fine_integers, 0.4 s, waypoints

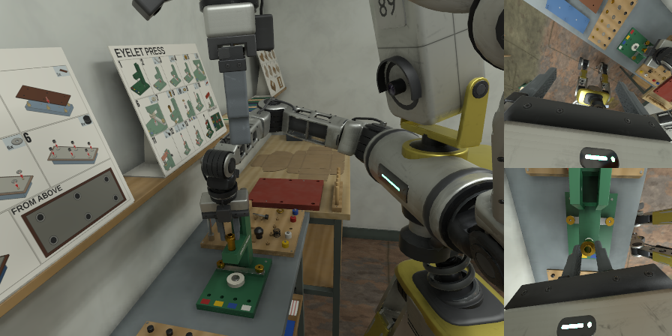R 433 -172 989, -1 -17 -99, -100 6 0, 25. L 376 147 1347, 0 0 -100, 0 -100 0, 110. Base. Camera 369 530 1429, -1 -94 -35, -100 4 -8
43335,-17172,98909,20678,-21871,1743,2532,37620,14717,134709,31413,11,14,11000,0,0,0

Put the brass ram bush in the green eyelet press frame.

43316,-17160,98238,20679,-21913,1793,43,37613,14722,134715,31411,12,17,11000,5,-9,-3
